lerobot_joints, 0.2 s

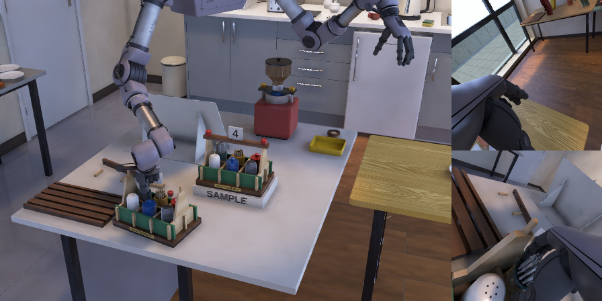R joints -6 29 70 46 -101 -158, 186 -466 90, -1 1 -100, -83 56 1, 48, tips 15 16 124, 23 79 125, 5 79 125, -12 41 60, -27 39 54. L joints 31 21 103 34 -100 5, 573 328 478, -9 -16 -98, -98 16 7, 96, tips 15 12 123, 26 -105 124, 5 -106 125, -16 -106 122, -40 -102 103. Torso joints 678. Base. Camera 1451 -1248 966, -66 60 -44, 68 74 -1
{"right_j1.pos": -6.4, "right_j2.pos": 28.9, "right_j3.pos": 69.5, "right_j4.pos": 46.1, "right_j5.pos": -100.9, "right_j6.pos": -158.1, "right_grip.pos": 50, "right_thumb_x.pos": 14.7, "right_thumb_y.pos": 15.5, "right_thumb_z.pos": 124.1, "right_index_x.pos": 23.4, "right_index_y.pos": 78.8, "right_index_z.pos": 125.4, "right_middle_x.pos": 5.0, "right_middle_y.pos": 78.6, "right_middle_z.pos": 125.2, "right_ring_x.pos": -11.5, "right_ring_y.pos": 41.2, "right_ring_z.pos": 60.2, "right_little_x.pos": -27.5, "right_little_y.pos": 39.1, "right_little_z.pos": 54.1, "left_j1.pos": 31.0, "left_j2.pos": 20.5, "left_j3.pos": 103.1, "left_j4.pos": 33.9, "left_j5.pos": -99.8, "left_j6.pos": 5.0, "left_grip.pos": 100, "left_thumb_x.pos": 15.0, "left_thumb_y.pos": 12.0, "left_thumb_z.pos": 123.1, "left_index_x.pos": 25.9, "left_index_y.pos": -105.5, "left_index_z.pos": 124.4, "left_middle_x.pos": 5.0, "left_middle_y.pos": -106.2, "left_middle_z.pos": 125.3, "left_ring_x.pos": -16.1, "left_ring_y.pos": -106.3, "left_ring_z.pos": 121.7, "left_little_x.pos": -39.7, "left_little_y.pos": -102.0, "left_little_z.pos": 103.2, "t1.pos": 678.2, "forward.pos": 0.0, "left.pos": 0.0, "turn_left.pos": 0.0}

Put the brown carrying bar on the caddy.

{"right_j1.pos": -9.8, "right_j2.pos": 31.8, "right_j3.pos": 77.3, "right_j4.pos": 50.3, "right_j5.pos": -103.5, "right_j6.pos": -153.9, "right_grip.pos": 51, "right_thumb_x.pos": 14.8, "right_thumb_y.pos": 15.3, "right_thumb_z.pos": 124.1, "right_index_x.pos": 23.0, "right_index_y.pos": 79.0, "right_index_z.pos": 125.4, "right_middle_x.pos": 5.0, "right_middle_y.pos": 79.3, "right_middle_z.pos": 125.2, "right_ring_x.pos": -11.5, "right_ring_y.pos": 40.2, "right_ring_z.pos": 65.2, "right_little_x.pos": -27.5, "right_little_y.pos": 38.3, "right_little_z.pos": 57.2, "left_j1.pos": 31.0, "left_j2.pos": 20.5, "left_j3.pos": 103.1, "left_j4.pos": 33.9, "left_j5.pos": -99.8, "left_j6.pos": 5.0, "left_grip.pos": 100, "left_thumb_x.pos": 15.0, "left_thumb_y.pos": 12.0, "left_thumb_z.pos": 123.1, "left_index_x.pos": 25.9, "left_index_y.pos": -105.4, "left_index_z.pos": 124.4, "left_middle_x.pos": 5.0, "left_middle_y.pos": -106.2, "left_middle_z.pos": 125.3, "left_ring_x.pos": -16.1, "left_ring_y.pos": -106.3, "left_ring_z.pos": 121.7, "left_little_x.pos": -39.7, "left_little_y.pos": -102.0, "left_little_z.pos": 103.2, "t1.pos": 678.2, "forward.pos": 0.1, "left.pos": 0.0, "turn_left.pos": 0.0}
